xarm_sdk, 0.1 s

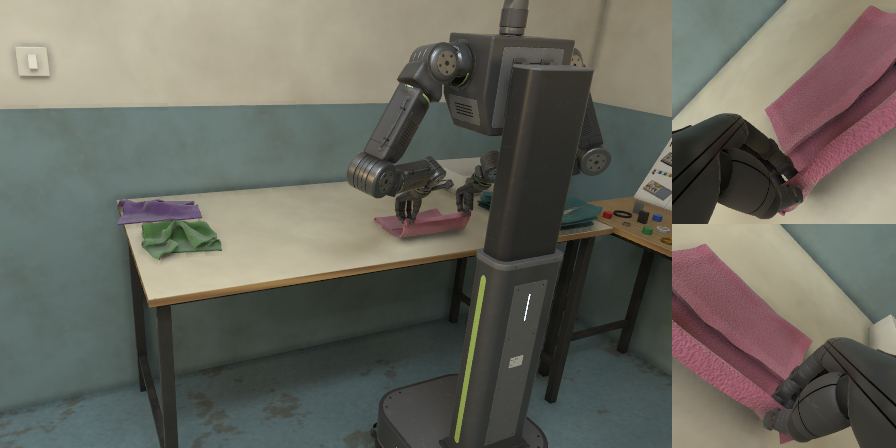R 253 -103 73, -4 0 -100, 100 0 -4, 2, tips 12 29 105, 16 44 106, 4 44 105, -11 39 103, -23 40 92. L 250 103 71, -5 0 -100, -100 -1 5, 1, tips 11 -31 105, 17 -44 105, 3 -45 105, -11 -40 102, -24 -41 92. Base. Camera -1080 1047 658, 83 -43 -36, -44 -90 6
right.set_servo_cartesian([252.9, -102.6, 73.4, -177.5, 0.1, 90.0])
right.set_gripper_position(23)
right.move_thumb(12.3, 29.4, 105.3)
right.move_index(16.4, 44.0, 105.8)
right.move_middle(3.9, 44.2, 105.2)
right.move_ring(-11.0, 38.6, 102.5)
right.move_little(-22.7, 40.0, 91.9)
left.set_servo_cartesian([250.4, 102.8, 70.8, 177.4, 0.0, -89.6])
left.set_gripper_position(13)
left.move_thumb(11.5, -30.6, 104.7)
left.move_index(17.5, -44.1, 104.6)
left.move_middle(2.5, -44.7, 104.7)
left.move_ring(-11.0, -39.7, 101.8)
left.move_little(-23.6, -41.2, 92.0)
base.move(0.0, 0.0, 0.0)

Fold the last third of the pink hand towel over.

right.set_servo_cartesian([285.6, -103.0, 98.1, -175.0, 0.1, 90.0])
right.set_gripper_position(0)
right.move_thumb(15.4, 54.2, 94.5)
right.move_index(16.6, 31.7, 100.0)
right.move_middle(4.1, 37.7, 102.2)
right.move_ring(-10.9, 39.1, 102.4)
right.move_little(-22.6, 39.9, 91.9)
left.set_servo_cartesian([282.3, 101.6, 94.7, 174.7, 0.1, -89.6])
left.set_gripper_position(0)
left.move_thumb(15.0, -53.4, 94.9)
left.move_index(16.8, -35.2, 100.9)
left.move_middle(3.3, -38.5, 102.1)
left.move_ring(-11.0, -39.5, 101.7)
left.move_little(-23.5, -41.2, 92.0)
base.move(0.0, 0.2, 0.0)
